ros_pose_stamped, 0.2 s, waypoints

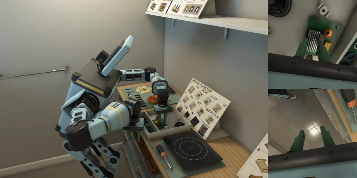R 351 -306 152, 0 1 -100, 100 4 0, 44. L 494 57 44, 0 0 -100, -90 -43 0, 29. Base. Camera 521 -1174 855, -16 89 -42, 99 16 -4
right_pose: {position: {x: 0.3512, y: -0.3063, z: 0.1517}, orientation: {x: -0.692, y: -0.721, z: -0.003, w: 0.006}}
right_gripper: {position: 0.0436}
left_pose: {position: {x: 0.4944, y: 0.0572, z: 0.0442}, orientation: {x: -0.846, y: 0.534, z: -0.001, w: 0.001}}
left_gripper: {position: 0.0287}
base: {forward: 0.0000, left: 0.0000, turn_left: 0.000}

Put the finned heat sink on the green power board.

right_pose: {position: {x: 0.3511, y: -0.3064, z: 0.1516}, orientation: {x: -0.692, y: -0.721, z: -0.003, w: 0.006}}
left_pose: {position: {x: 0.4935, y: 0.0567, z: 0.0430}, orientation: {x: -0.846, y: 0.534, z: -0.001, w: 0.001}}
left_gripper: {position: 0.0185}
base: {forward: 0.0001, left: 0.0001, turn_left: -0.001}
